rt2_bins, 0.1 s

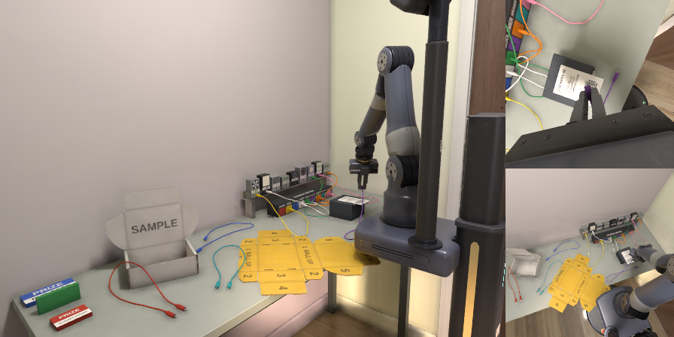R 335 -212 145, 17 -23 -96, -80 -60 0, 10. Base. Camera -407 1165 549, 70 -69 -20, -70 -71 -4

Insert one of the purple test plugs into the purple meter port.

0 140 131 129 127 127 142 255 128 128 128
